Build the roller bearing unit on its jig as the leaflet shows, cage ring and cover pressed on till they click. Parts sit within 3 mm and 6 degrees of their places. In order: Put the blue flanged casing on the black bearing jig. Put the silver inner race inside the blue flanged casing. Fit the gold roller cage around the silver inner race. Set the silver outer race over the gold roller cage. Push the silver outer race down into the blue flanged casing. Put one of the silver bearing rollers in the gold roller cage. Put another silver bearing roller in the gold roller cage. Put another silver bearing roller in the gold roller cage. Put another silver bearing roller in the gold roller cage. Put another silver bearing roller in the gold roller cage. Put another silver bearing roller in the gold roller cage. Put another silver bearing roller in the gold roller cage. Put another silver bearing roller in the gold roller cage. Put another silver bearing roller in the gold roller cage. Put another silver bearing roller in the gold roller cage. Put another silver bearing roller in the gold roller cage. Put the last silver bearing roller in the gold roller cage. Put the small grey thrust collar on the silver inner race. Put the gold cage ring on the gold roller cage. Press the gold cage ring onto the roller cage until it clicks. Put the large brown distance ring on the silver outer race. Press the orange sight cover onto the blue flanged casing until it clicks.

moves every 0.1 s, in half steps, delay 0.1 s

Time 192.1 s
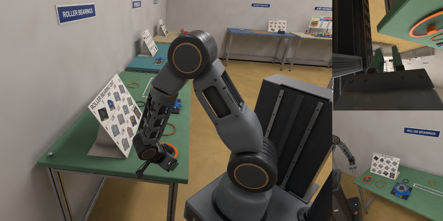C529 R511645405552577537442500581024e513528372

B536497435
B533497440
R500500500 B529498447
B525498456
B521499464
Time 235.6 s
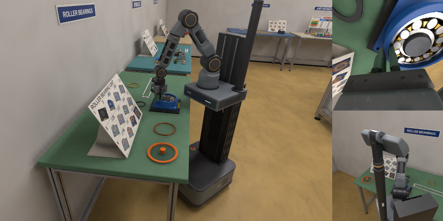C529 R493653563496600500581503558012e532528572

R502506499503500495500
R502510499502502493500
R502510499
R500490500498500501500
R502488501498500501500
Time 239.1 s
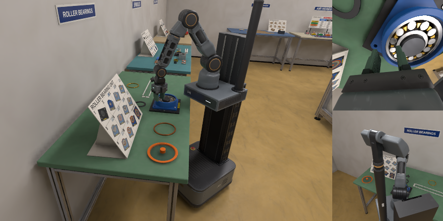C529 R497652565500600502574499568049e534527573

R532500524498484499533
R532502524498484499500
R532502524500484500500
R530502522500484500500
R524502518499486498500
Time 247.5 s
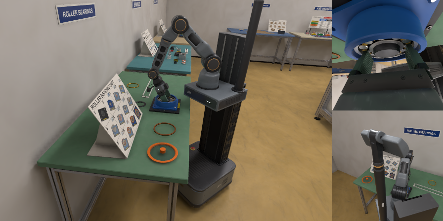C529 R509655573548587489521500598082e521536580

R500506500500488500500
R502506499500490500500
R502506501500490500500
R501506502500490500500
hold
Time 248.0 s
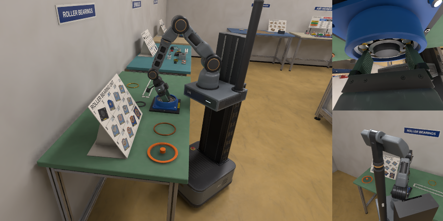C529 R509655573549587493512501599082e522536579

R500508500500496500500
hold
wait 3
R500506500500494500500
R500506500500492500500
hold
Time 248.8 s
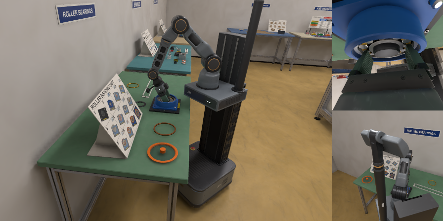C529 R509655573549587495510501600082e521536579

hold
hold
R500490500
R498474501
R487462500501498510500
R468462499502500520500
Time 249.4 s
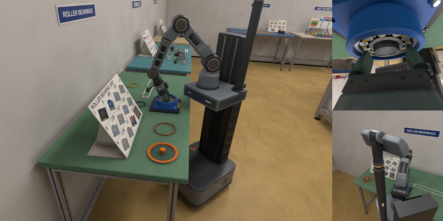C529 R508651573549587495508501600082e525533579

R437472500503502524500
R409484502503502524512
R394496502502502522500
R394504500502502522500
R396516502504502526500
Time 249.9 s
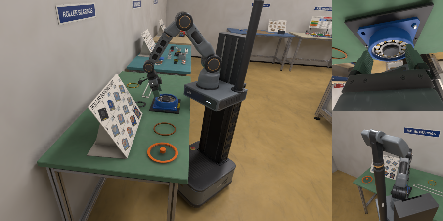C529 R488646573529596497510500600082e525533579

R401532503503502530500
R421550501503502530500
R446558501505502530500
R471548500502502522500
R489532499500500515500
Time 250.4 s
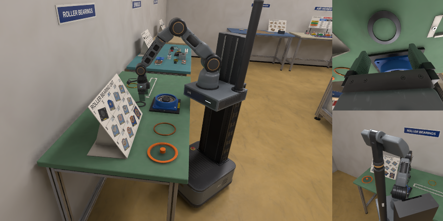C529 R467657574503600500512500599094e517541578

R498520501500500508500
hold
R500504500
hold
hold
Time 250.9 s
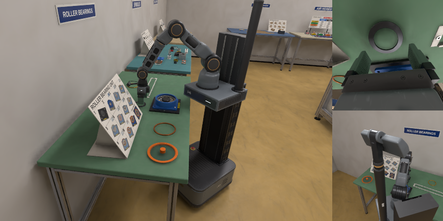C529 R467660574500600500512500599094e516542578

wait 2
R494508500
R486516502
R478526502
R476532503
R484528501
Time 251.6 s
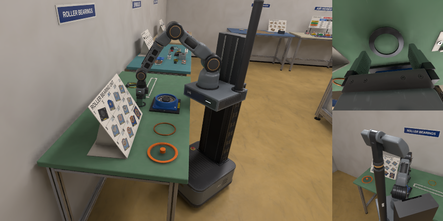C529 R463664574500600500512500599094e512547578

R494520500
hold
hold
R500500500
R500500500500500500478
hold
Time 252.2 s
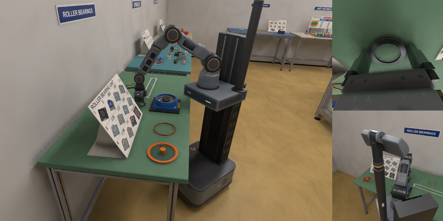C529 R462668574500600500512500599094e511550578

hold
hold
hold
hold
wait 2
R502484499
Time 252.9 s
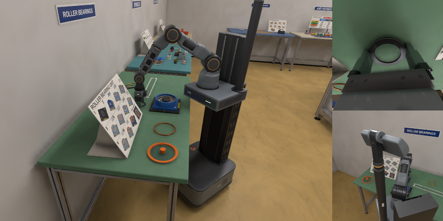C529 R462668574500600500512500599083e511550578

R504464501
R516438499
R531422499
R556426498
R579444497
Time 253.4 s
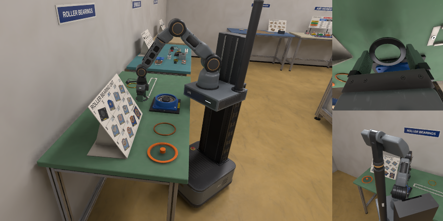C529 R471651574499600500512500599083e521537579

R593466497
R600482499
R602494499
R600500499
R593506497
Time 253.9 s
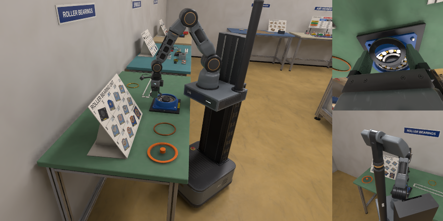C529 R497648573499600500512500599083e536525579

R581512499
R554514500
R529512500
R510510499
R504506499
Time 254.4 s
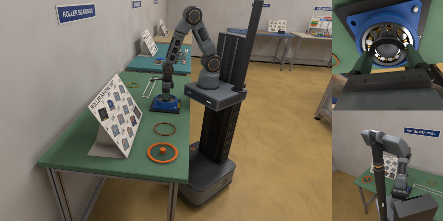C529 R507651573499600500512500599083e538523578

hold
hold
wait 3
R498508501
R498514501
R498516501
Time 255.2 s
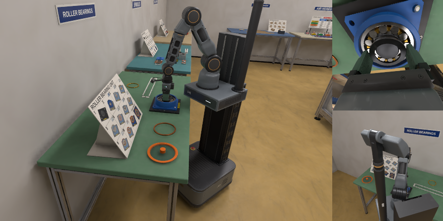C529 R507653573500600500512500599083e536524578

R500514500
R500516500
R500514500
R500508500502500499500
R500502500
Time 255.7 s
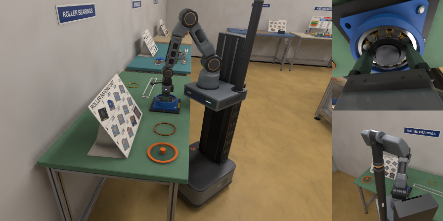C529 R507657573500600500512500599083e533527577

hold
hold
R500500500500500500510
R500500500500500500505
hold
hold
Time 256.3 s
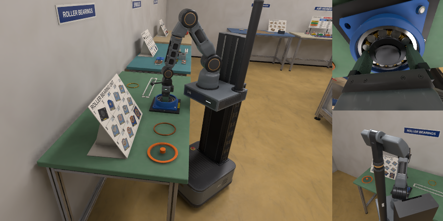C529 R507657573500600500512500599089e533527577

R500490500500500500497
R500472500500500500490
R487462519
R462464549500500500509
R441476574500500500466
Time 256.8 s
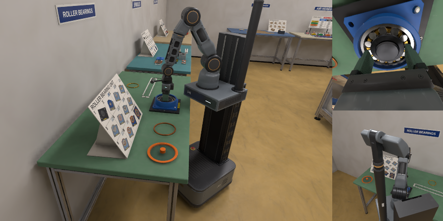C529 R503650578499600500512500599079e538523580

R434486586
R433494589
R431498591
R431500591500500500500
R431500591
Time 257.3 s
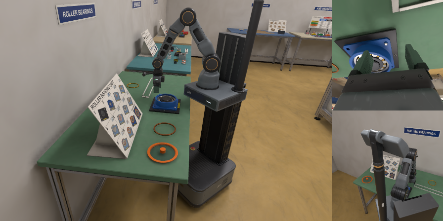C529 R486648601500600500512500599067e532528592

R431500591
R429502592
R431502590
R431502590
R431502590
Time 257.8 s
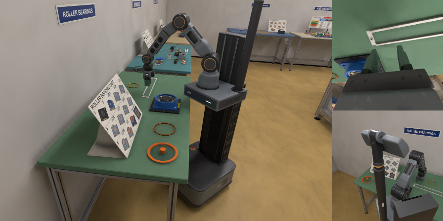C529 R470648623500600500512500599045e523538604

R431506591
R431510591
R431516590
R435528584
R443542575
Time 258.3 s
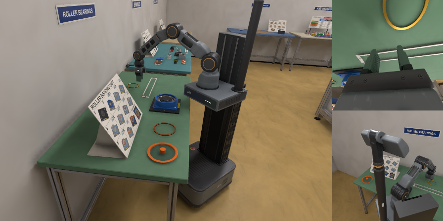C529 R452650647500600500512500599045e514557616

R456546557
R474540531501498502500
R489528512
R497516503
R500508500
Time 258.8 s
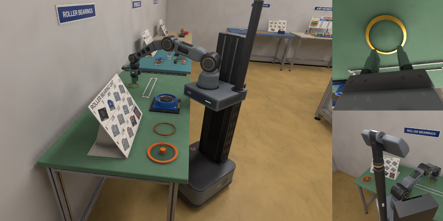C529 R444659657500600500511500599045e510573621

R499504498
hold
hold
hold
hold
R492508500
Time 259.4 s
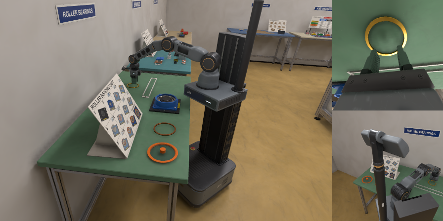C529 R444660657500600500511500599045e510573620

R484516501
R479526500
R478530502500502500507
R486526502
R494520500500500500518
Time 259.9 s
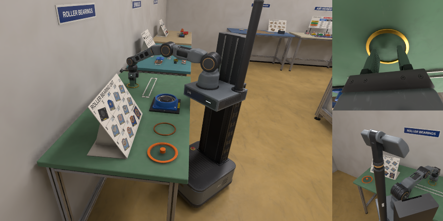C529 R439666658500600500512500599053e508584621

hold
hold
hold
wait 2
R499484498
R503462495
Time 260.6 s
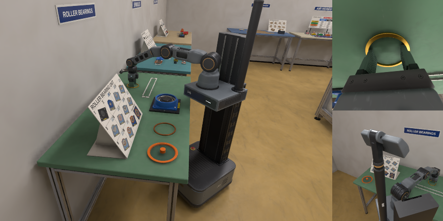C529 R439667657500600500512500599059e508584620

R515438481
R532428461
R545432443
R556448429
R564466422
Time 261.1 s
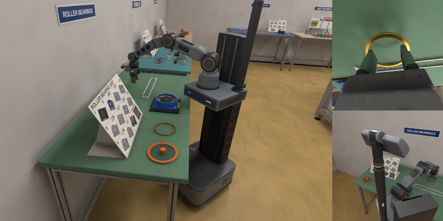C529 R446651648499600501512500599059e513557614

R567478417
R569488417
R567494417
R567498417
R567498415
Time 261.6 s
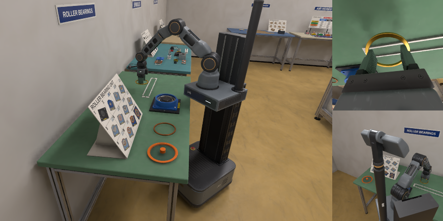C529 R466648624499600501511500599059e522539604

R569498415
R567498417
R567498417499500498500
R567500417
R567500417
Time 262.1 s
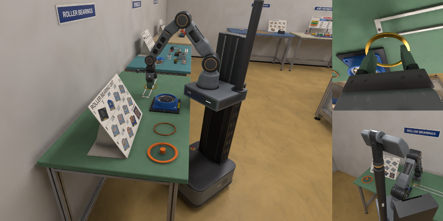C529 R482647604500600501511499599059e531528593

R567500417
R567502417
R567504417
R563506423
R555510432
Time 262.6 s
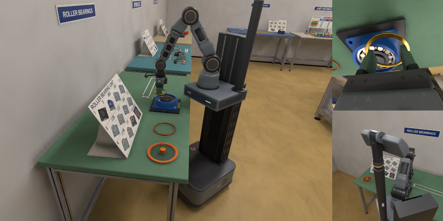C529 R499648582500600500511500599059e538523582

R538512453
R521510473
R509508487
R503506495
hold
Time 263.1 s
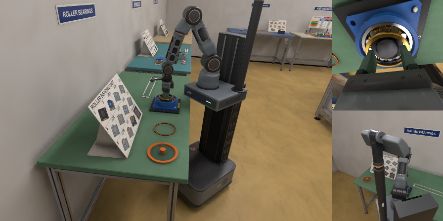C529 R507651573500600500511500599059e538523578

R500500500
hold
hold
hold
R500506500
R500512500
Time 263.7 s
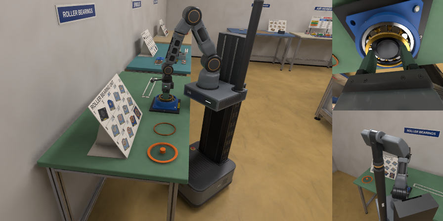C529 R507652573500600500511500599059e538524578

R500514500
R500512500
hold
R500502500
hold
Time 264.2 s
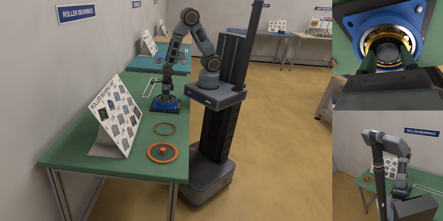C529 R507654573500600500511500599059e535525577

hold
R500500500500500500495
hold
hold
R500498500
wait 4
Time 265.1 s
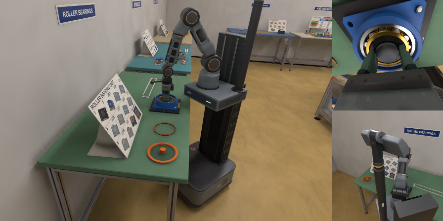C529 R507654573500600500511500599055e535525577

hold
hold
R500500500500500500527
hold
hold
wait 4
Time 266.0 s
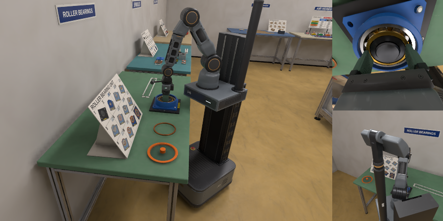C529 R507654573500600500511500599082e535525577

hold
R500502500
R500508500
R500510500
R499510498
R499514498
R500518500
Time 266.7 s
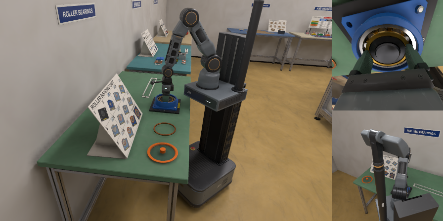C529 R507655573500600500511500599082e534526577

R500520500
hold
hold
R500502500
R498484494
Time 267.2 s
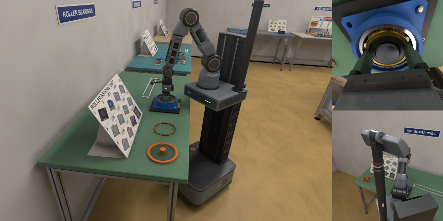C529 R507655573500600500511500599082e534526577

R501468468
R505462438
R505474413
R503486399500502500492
R505494392
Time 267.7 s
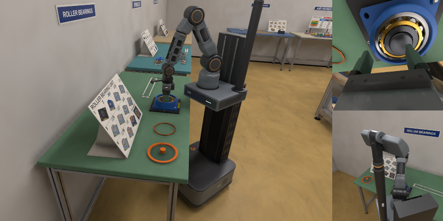C529 R507649559500600500512500599082e542523570

R505498390
R505500392
R505502392
R505504392
R505508390500500500500
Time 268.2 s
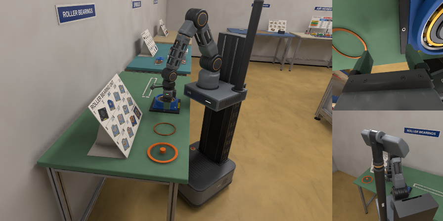C529 R509648528500600500512500599074e543527555

R505514392
R506522396
R506534407
R504544422
R500542452
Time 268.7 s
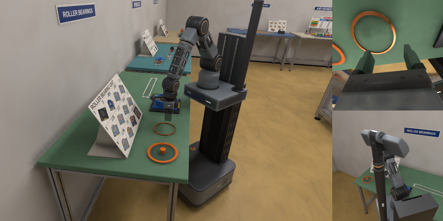C529 R510655502500600501512499599074e541537540

R500532479
R499520496
R500510500
hold
hold
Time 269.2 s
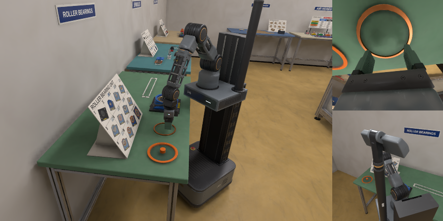C529 R510660499500600500512500599074e540541536

R500500500
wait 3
R492508500
R482518501
R473526502
R473528500498500501507
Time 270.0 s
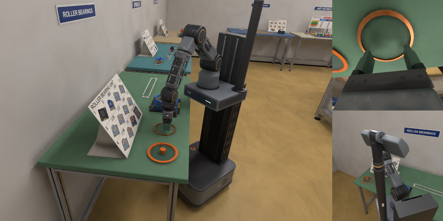C529 R507663499500600500512500599074e537544536

R481526499
R492520500500500500519
R498510501
hold
hold
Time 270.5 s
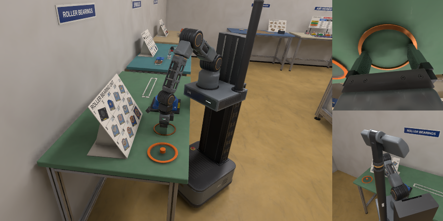C529 R504667499500600500512500599090e535547534

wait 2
R501484502
R500462506
R499438523
R502426548
R503432572
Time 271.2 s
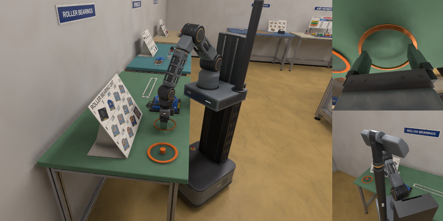C529 R505656505500600500512500599090e538538541

R503450589
R502468598
R502478604
R503488608
R503494608
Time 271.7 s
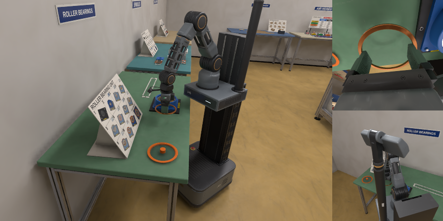C529 R505648530500600500512500599090e541527557

R502498606
R503500608
R503502608
R502502606
R503506599
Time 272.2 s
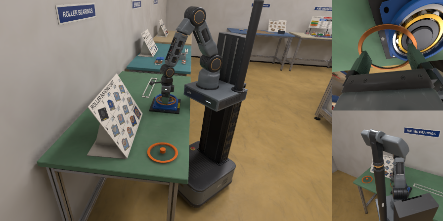C529 R506648561500600500512500599090e541523571

R501510587
R502510562
R501510537
R501508518
R500506506
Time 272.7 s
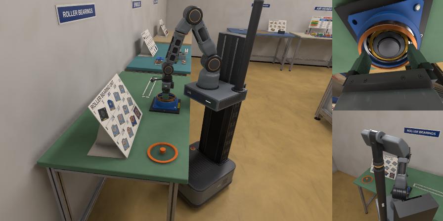C529 R507651573500600500512500599090e539523578

R499502502
hold
hold
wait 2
R500508500
R498516501
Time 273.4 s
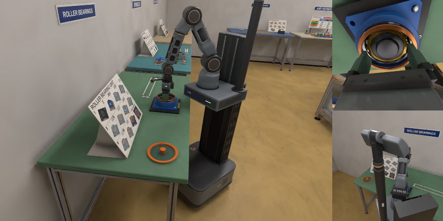C529 R507652573500600500512500599090e538523578

R498520499
R498516499
R500512500
hold
hold
